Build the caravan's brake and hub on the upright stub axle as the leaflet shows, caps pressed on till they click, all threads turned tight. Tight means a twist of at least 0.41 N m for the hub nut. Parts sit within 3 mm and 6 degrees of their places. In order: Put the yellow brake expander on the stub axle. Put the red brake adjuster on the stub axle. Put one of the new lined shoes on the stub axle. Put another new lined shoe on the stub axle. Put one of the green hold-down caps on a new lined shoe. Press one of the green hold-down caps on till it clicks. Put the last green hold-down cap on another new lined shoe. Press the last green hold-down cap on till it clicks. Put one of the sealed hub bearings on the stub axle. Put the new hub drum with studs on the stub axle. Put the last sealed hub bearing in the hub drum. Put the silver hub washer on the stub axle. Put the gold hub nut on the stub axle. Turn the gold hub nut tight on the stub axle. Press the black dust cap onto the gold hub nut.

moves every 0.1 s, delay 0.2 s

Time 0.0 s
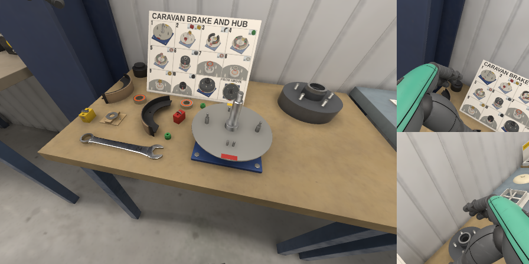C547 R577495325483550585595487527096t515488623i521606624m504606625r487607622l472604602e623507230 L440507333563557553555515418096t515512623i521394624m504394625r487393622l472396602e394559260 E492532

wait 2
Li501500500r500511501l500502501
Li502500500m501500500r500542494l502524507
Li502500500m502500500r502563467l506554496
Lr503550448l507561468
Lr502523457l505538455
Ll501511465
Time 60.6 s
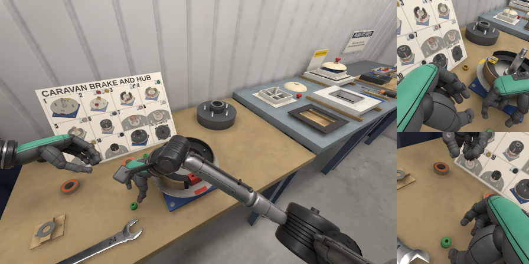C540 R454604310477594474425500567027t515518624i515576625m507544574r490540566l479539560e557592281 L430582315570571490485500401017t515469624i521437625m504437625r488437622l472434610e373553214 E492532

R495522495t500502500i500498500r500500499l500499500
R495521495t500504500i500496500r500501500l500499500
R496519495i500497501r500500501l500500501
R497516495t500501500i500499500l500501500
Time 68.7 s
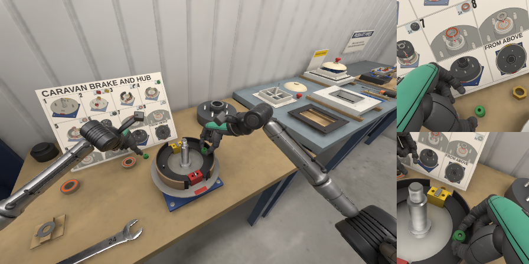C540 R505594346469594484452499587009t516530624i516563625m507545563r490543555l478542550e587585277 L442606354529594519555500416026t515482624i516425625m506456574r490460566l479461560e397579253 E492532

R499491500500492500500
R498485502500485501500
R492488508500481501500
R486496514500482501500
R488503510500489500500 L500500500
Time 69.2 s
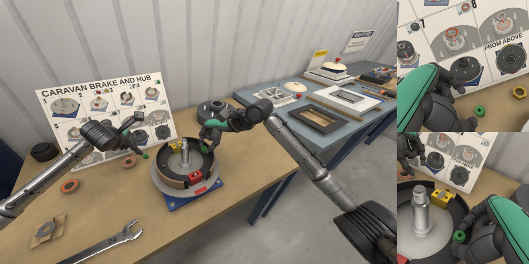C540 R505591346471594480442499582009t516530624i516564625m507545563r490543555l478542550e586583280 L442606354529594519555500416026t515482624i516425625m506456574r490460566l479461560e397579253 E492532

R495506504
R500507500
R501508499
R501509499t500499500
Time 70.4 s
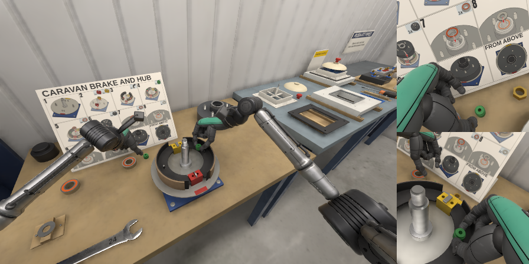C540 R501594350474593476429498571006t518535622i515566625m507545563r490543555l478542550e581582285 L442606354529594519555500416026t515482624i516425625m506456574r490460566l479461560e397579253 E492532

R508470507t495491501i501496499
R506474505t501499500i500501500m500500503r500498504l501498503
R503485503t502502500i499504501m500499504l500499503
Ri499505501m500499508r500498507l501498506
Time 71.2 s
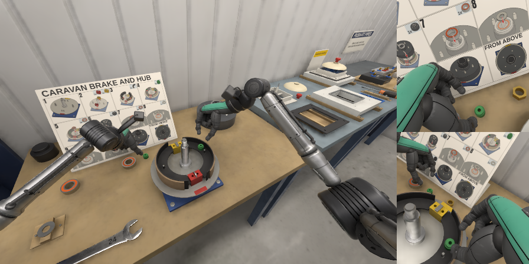C540 R504582353474594476429499571014t514526624i515567625m507543571r490541562l478540556e580577289 L442606354529594519555500416026t515482624i516425625m506456574r490460566l479461560e397579253 E492532

R496505498505493496500m500500502r500500502
R494506498507490494500t500499500m500500502l501500502
R494507498509489493500r500499501
R494507497509489493500r500499501
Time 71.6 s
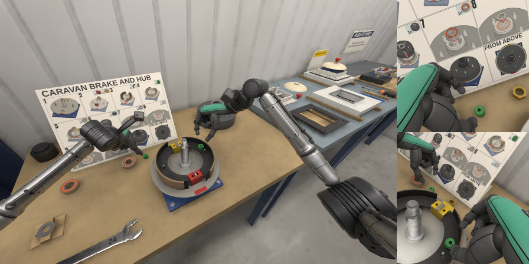C540 R503584352478595478426498567017t515524624i515570625m507543573r490541565l478540558e580577289 L442606354529594519555500416026t515482624i516425625m506456574r490460566l479461560e397579253 E492532

R495507497508489494500l500499501
R495506497507491495500
R496505498505493496500
R498502499503496497500
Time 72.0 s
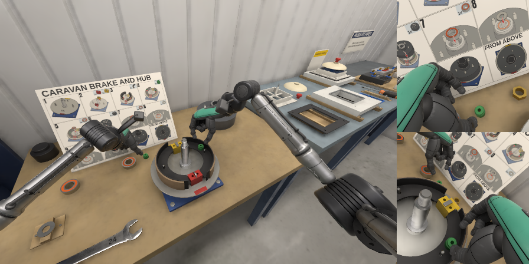C540 R501587352491599489415499552018t515524624i515570625m507543574r490540566l479539560e578576291 L442606354529594519555500416026t515482624i516425625m506456574r490460566l479461560e397579253 E492532

hold
hold
hold
hold
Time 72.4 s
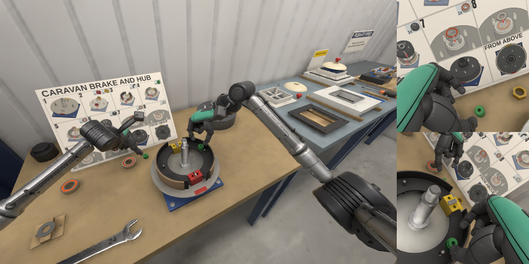C540 R500588351495600492412500548018t515524624i515570625m507543574r490540566l478539560e578576291 L442606354529594519555500416026t515482624i516425625m506456574r490460566l479461560e397579253 E492532

hold
R500501499
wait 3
R501500500
R501503500500499500500
R501505500500498500500
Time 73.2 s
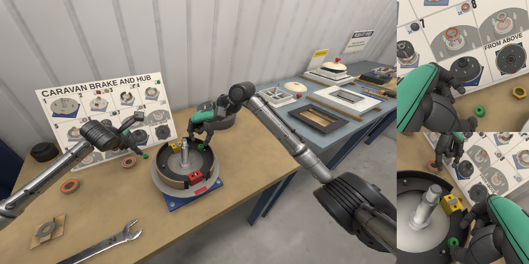C540 R500589351495600492412500548018t515524624i515570625m507543574r490540566l478539560e578576291 L442606354529594519555500416026t515482624i516425625m506456574r490460566l479461560e397579253 E492532

R500505499
R500505499500499500500
R500505500
R500505500
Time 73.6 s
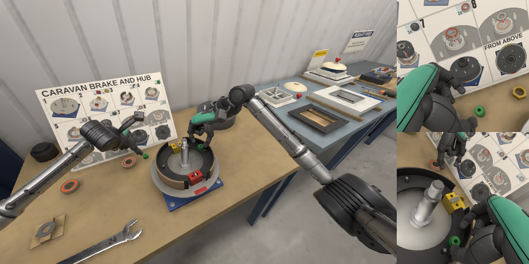C540 R500591351496600492411500546018t515524624i515570625m507543574r490540566l478539560e578577290 L442606354529594519555500416026t515482624i516425625m506456574r490460566l479461560e397579253 E492532

R500505500
R500505500
R500505500
R501504499
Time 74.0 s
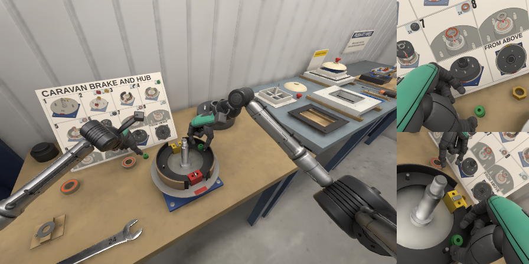C540 R500593351496600492411500546018t515524624i515570625m507543574r490540566l478539560e578577290 L442606354529594519555500416026t515482624i516425625m506456574r490460566l479461560e397579253 E492532

hold
Rt499499500
hold
Rt498498500
Rt499503500i500496500
hold
Rt499504500
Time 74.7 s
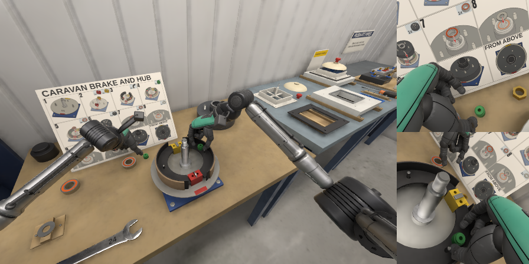C540 R501594351496600492411500546017t516525624i515570625m507543574r490540566l478539560e579578289 L442606354529594519555500416026t515482624i516425625m506456574r490460566l479461560e397579253 E492532

Rt499503500i500496500
Rt499503500
Rt499503500i500496500
Rt500503500i500496500
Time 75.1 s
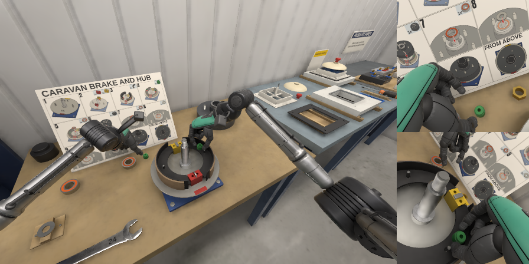C540 R501594351496600492411500546011t516529624i515566625m507543574r490540566l478539560e579578289 L442606354529594519555500416026t515482624i516425625m506456574r490460566l479461560e397579253 E492532

Rt500504500i500496500
Rt501504499i501495499r500500499l501500499
R499500500t501511496i502489496m500500497r500500497l501500497
Rt502516494i503484494
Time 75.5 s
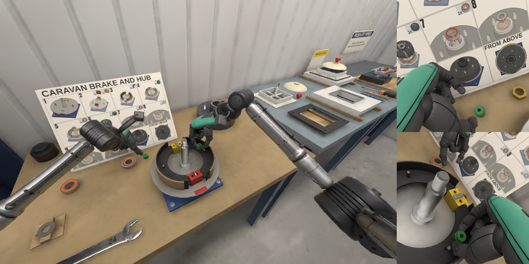C540 R501594351496600492411500546007t515531624i515563626m507543574r490540566l478539560e579578289 L442606354529594519555500416026t515482624i516425625m506456574r490460566l479461560e397579253 E492532

Rm500500497r500500497l501500497
Rt501516495i502485495m500500497r500500497l501501497
Rm500500497
Rt502516495m500500497r500500497l500500498
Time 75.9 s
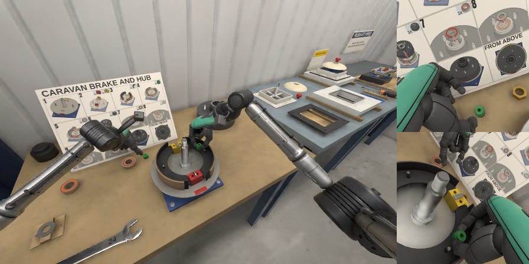C540 R500594351496600492411500546005t515532624i516561625m507543571r490540563l479539556e579578289 L442606354529594519555500416026t515482624i516425625m506456574r490460566l479461560e397579253 E492532

Rm500500497r500501497l500500498
hold
R501494499500501500500m500500497r500501498l500501498
R502484499500504500500
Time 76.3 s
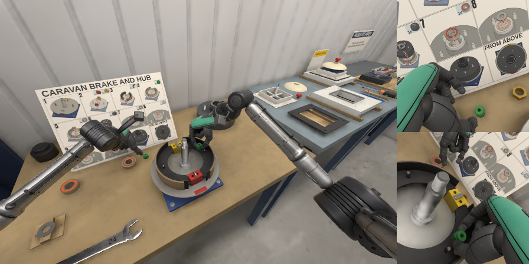C540 R500594351496600492411500546005t515533624i516562625m507543567r490540560l479539554e579578289 L442606354529594519555500416026t515482624i516425625m506456574r490460566l479461560e397579253 E492532

R503482497501509500500m500501497r500501498
R504490495501514500500
R505498493500517500500l500501499
R506500493500518501500m500501499r499501499
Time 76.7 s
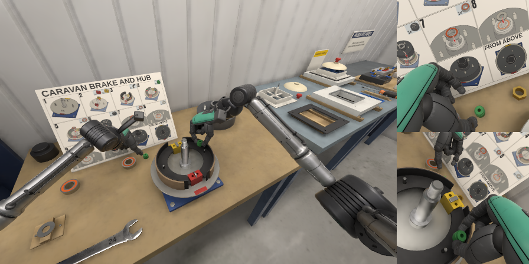C540 R501589351495600493414499552005t515533624i516562625m507544564r490541557l479540552e580577289 L442606354529594519555500416026t515482624i516425625m506456574r490460566l479461560e397579253 E492532

R505500493501518501500
R506499494501518500500
R505499494500517500500
R504500494500514500500
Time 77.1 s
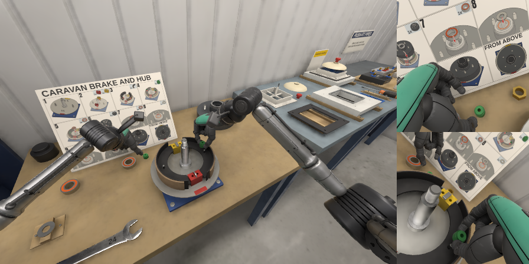C540 R503589347492600496433497574006t515533624i516562625m507545562r490542556l478541551e584580285 L442606354529594519555500416026t515482624i516425625m506456574r490460566l479461560e397579253 E492532

R503500496500510500500
hold
hold
hold
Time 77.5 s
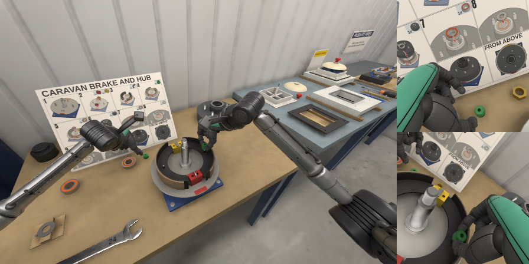C540 R505589346491600498447497585006t515533624i516562625m507545562r490542556l478541551e585581283 L442606354529594519555500416026t515482624i516425625m506456574r490460566l479461560e397579253 E492532

R500501499
R499504499
R499505499
R499505499
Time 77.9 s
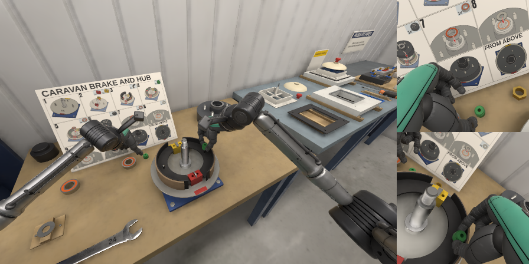C540 R505589345491600498447497585006t515533624i516562625m507545562r490542556l478541551e585581283 L442606354529594519555500416026t515482624i516425625m506456574r490460566l479461560e397579253 E492532

R500505499
R500506500
R500506500
R500506499
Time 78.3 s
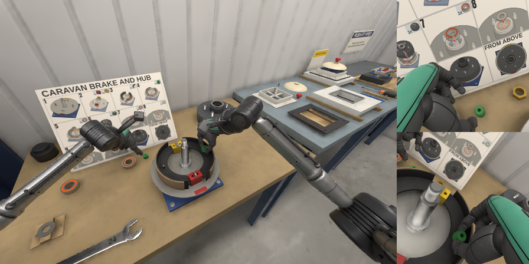C540 R505592345491600498447497585006t515533624i516562625m507545562r490542556l478541551e585582282 L442606354529594519555500416026t515482624i516425625m506456574r490460566l479461560e397579253 E492532

R501506499
R500505500
R500504500
hold
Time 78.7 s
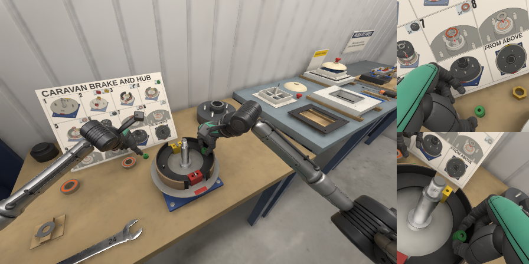C540 R505594345491600498447497585006t515533624i516562625m507545562r490542556l478541551e586583281 L442606354529594519555500416026t515482624i516425625m506456574r490460566l479461560e397579253 E492532

hold
R500500500
hold
hold
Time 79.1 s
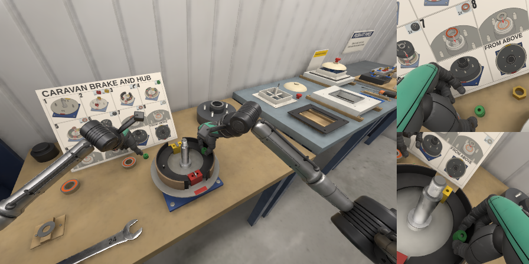C540 R505594345491600498447497585006t515533624i515562625m507545562r490542556l478541551e586583281 L442606354529594519555500416026t515482624i516425625m506456574r490460566l479461560e397579254 E492532

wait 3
Rt501508498i501492498
Rt500501500i500500501
Rt500499500i500501500
Rt500498500i500501500
Rt500498500i500502499
Rt500497500i500502500
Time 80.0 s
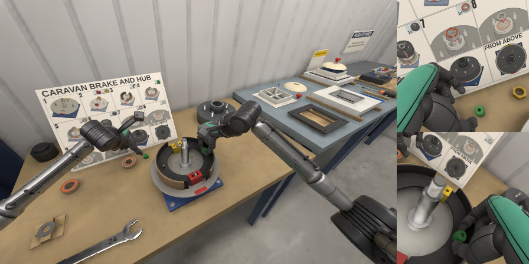C540 R505594345491600498447497585008t515531624i515564626m507545562r490542556l478541551e586583281 L442606354529594519555500416026t515482624i516425625m506456574r490460566l479461560e397579253 E492532

Rt500496500i500504500
Rt500495500i500503500
hold
Rt500497500
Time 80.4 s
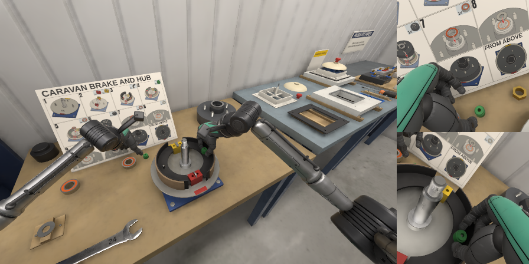C540 R505595345491600498447497585013t515528624i515566625m507545562r490542556l478541551e586583281 L442606354529594519555500416026t515482624i516425625m506456574r490460566l479461560e397579253 E492532

hold
Rt501498500
Rt501499500
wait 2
R501490500501496500500t500501500
R499481501501492500500
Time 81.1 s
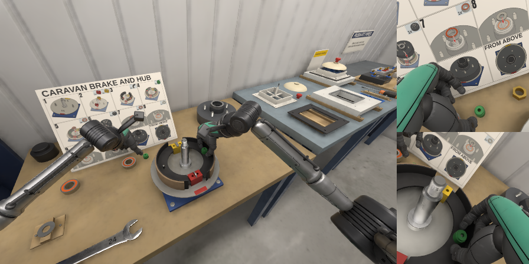C540 R505595345491600498447497585017t515525624i515568625m507545562r490542556l478541551e586583281 L442606354529594519555500416026t515482624i516425625m506456574r490460566l479461560e397579253 E492532

R493486509500491500500m500499504r500500503l500500502
R488497516499491500500t500500501m500498507r500499504l500499503
R491504512i500501500m499499508r501497505l501498506
R497507505m499500506r500499505
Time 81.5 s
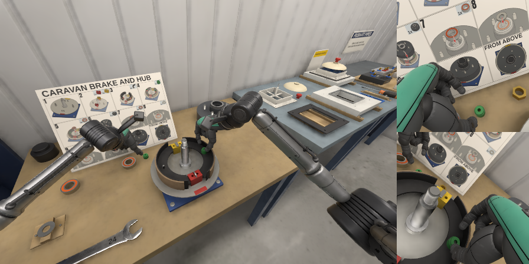C540 R503590348492600497439497579016t515526624i515568625m507544565r490542558l478541552e584580284 L442606354529594519555500416026t515482624i516425625m506456574r490460566l479461560e397579254 E492532

R500509500m500500502r500500504l500500503
R500512499t499500500m500500502r500501503l500500502
R500516500500500500500m500500502r500500502
R500518500
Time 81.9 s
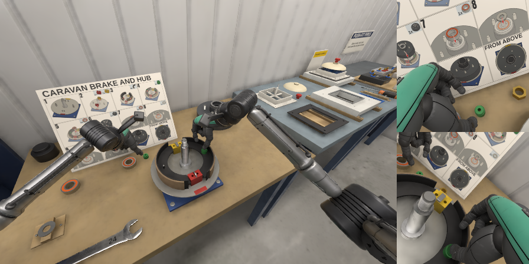C540 R501590351491600497436497577016t515525624i515569625m506543571r490540564l478540558e581580287 L442606354529594519555500416026t515482624i516425625m506456574r490460566l479461560e397579254 E492532

R500519500
hold
hold
L502511505
L505520506t500495500i500504500m500500499r500500499l500500499
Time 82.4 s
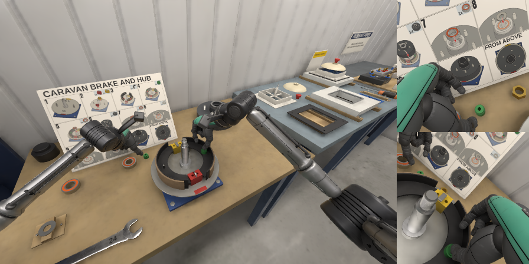C540 R501591351492600497436497577016t515526623i515569625m506543573r490540565l478539559e581580287 L442606355529594519555500416026t515482624i516425625m506456574r490460566l479461560e397579254 E492532

Rt500499502 L506524506t500498500i500501500m500500499r500500499
L506522506t500495500i500504500m500501500r500499500
L505520506t500499500i500501500m500500501r500500501
Rt500498501 L505517506t500493499i500508499m500500499r500500499l501500499
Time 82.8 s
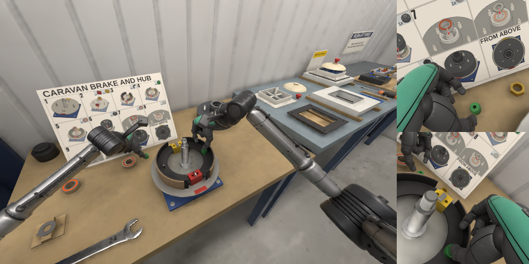C540 R501591351492600497436497577016t515525624i515569625m506543573r490540565l478539559e581580287 L444612356529594519555500416023t515479624i516427625m506456574r490460566l478461559e399581254 E492532

L502511505t499498500i499503500m500499500r500501500l501500500
Lt500495499i500505499m500500499r500500499
L500501502499500500500t500501501i500499501m500500501r500500501l500500501
Lt500499500i500502500r500499500
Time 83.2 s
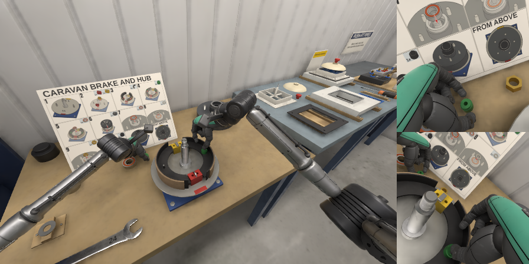C540 R501591351492600497436497577016t515525624i515569625m506543573r490540565l478539559e581580287 L446619357529594519555500416015t515475624i515432625m506457573r490460565l479461559e401583255 E492532

L500501502t500494499i501508499m500500498r500499498l500499498
Lt501486497i502515496m500500497r500500497l501500497
Lt501485496i502515495m500500497r500500497l501500497
Rt501498501 Lt501487496i501512496m500500497r500500497l501500498
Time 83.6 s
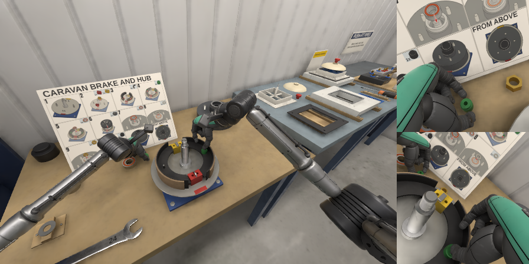C540 R501591351492600497436497577016t515525624i515569625m506543573r490540565l478539559e581580287 L446619357529594519555500416012t515473624i516434625m506457574r490459565l479461559e401583255 E492532

Lm500500497r500500497l500500498
Lt501487497m500500497r500500497l500500498
Li502513496m500500497r500500497l500500498
Lm500500497l500499498
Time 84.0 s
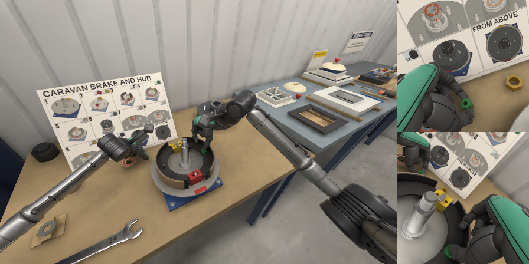C540 R501591351492600497436497577016t515525624i515569625m506543573r490540565l478539559e581580287 L446619357529594519555500416006t516469623i516438624m506456569r490460561l479461555e401583255 E492532

Lt500486496i502514496m500500497r500499497l500499498
hold
Lm500499498l500499498
Lm500499498r499499499
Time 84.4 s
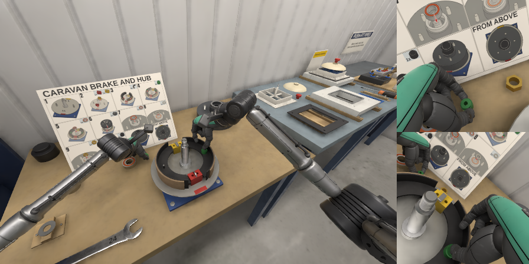C540 R501591351492600497436497577016t515525624i515569625m506543573r490540565l478539559e581580287 L446619357529594519555500416006t516469624i516439624m507456565r491459558l479460553e401583255 E492532

Rt501497501 L500502503
L499503504
L499503504i502514495r500498499l500499500
hold
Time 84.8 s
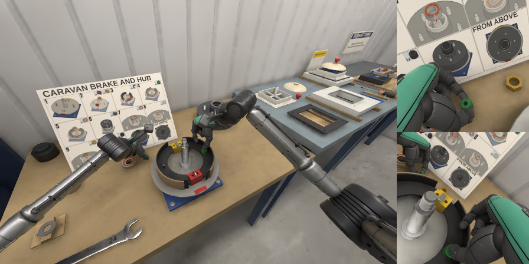C540 R501591351492600497436497577016t515525624i515569625m506543573r490540565l478539559e581580287 L446619357529594519555500416006t516468624i515439625m507455563r490458557l478459551e401583255 E492532

Rt501497502
hold
R501513500 L501499502
R503492500 L501487502
R505473502500501503500 L502474500
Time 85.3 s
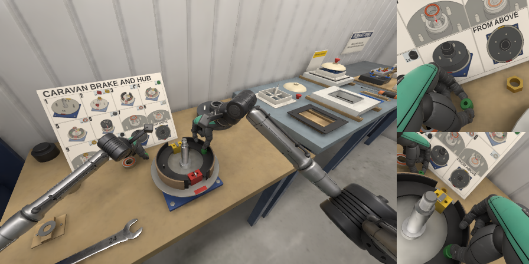C540 R501591351492600497436497577016t515526625i515569625m506543573r490540565l478539559e581580287 L445619357529594519555500416006t516469624i516439624m507455563r490457556l478458551e401583255 E492532

R509466506498503508500t500499500 L507463492e494490505
R515477508494504511500t499501499m500500501r500500501l501500501 L514460483500501500500e495490505
R520492513491505513500t499502498 L518460479500502500500e497492505
R523501518491506514500 L521463478499502500500e500494506
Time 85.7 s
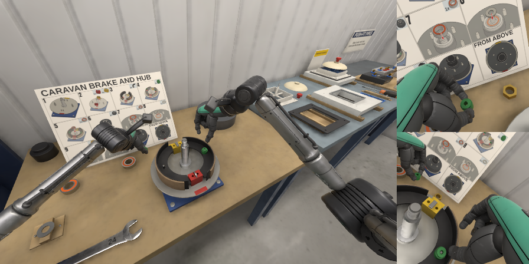C540 R504581351486599494438496579018t516523626i515569625m506543573r490540565l478539559e582577288 L448607354529594518555500416006t516469624i516439624m507455563r490457556l478458551e400580255 E492532

R526505522490506515500 L523466476499502501500
R529505524490505514500 L526469473499503500500
R531505525490505514500 L528476468499503500500
R532505525490505514500 L530484466499503500500
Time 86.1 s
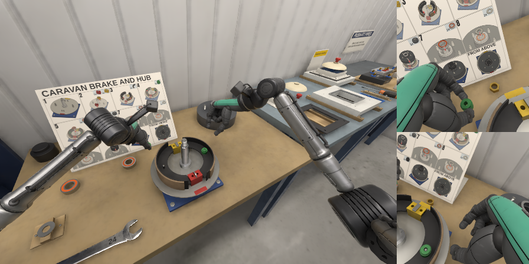C540 R513580359465592482446496584017t515525624i515569625m506543574r490540566l479539560e585578286 L457592345529594518552500415006t516469624i516439624m507455563r490457556l478458551e400578258 E492532

R532505526491506514500 L530494467499503500500
R531505525491506513500 L526503471t499485495
R526505521492505511500 L517513481e503506497
R520504516494503509500 L508518491499501500500
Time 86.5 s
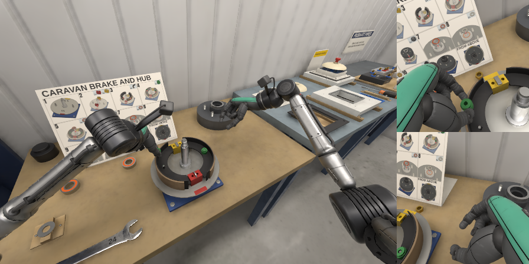C540 R526581370445579473453497588017t515525624i515569625m506543574r490540566l479539560e584578286 L469586331529594516549500413006t516469624i516439624m507455563r490457556l478458551e403579260 E492532

R510502509 L502513497
R503500502499501501500
L500500500
R500500499
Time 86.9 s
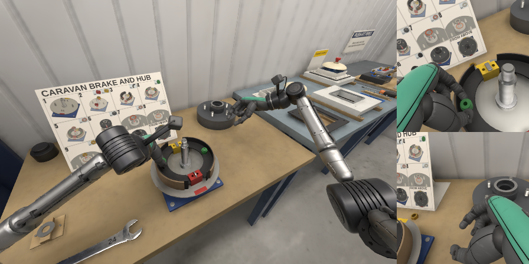C540 R533582376436570470456499590017t515525624i515569625m506543574r490540566l479539560e583575289 L472591327530594515548499412006t514468624i516439624m507455563r490457556l478458551e403581258 E492532

hold
hold
R499501501 L500499499
L500498498
hold
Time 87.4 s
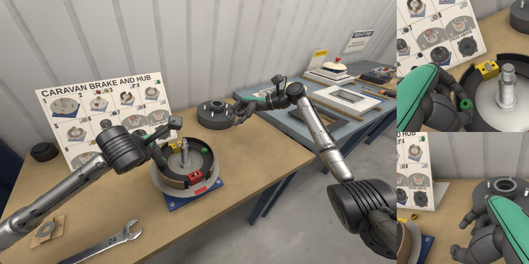C540 R533582376436571470457499590017t515525624i515569625m506543574r490540566l479539560e583575289 L472591327530594515548499412006t514468624i516439624m507455563r490457556l478458551e403581258 E492532

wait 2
L500501500
L500503499501500499500
L500505498502500498500
L500506498501500498500
